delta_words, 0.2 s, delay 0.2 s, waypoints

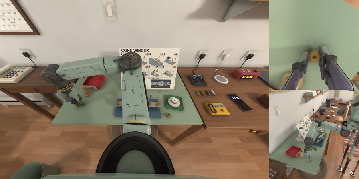R -373 510 330, 1 100 0, -89 1 -45, 22. Base. Head 1 49. Camera 543, 0 75 66, 100 0 0

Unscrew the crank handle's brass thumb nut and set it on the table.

R left 1 down 9 away 1 tipaway 0 close 6 B500500500 E500500
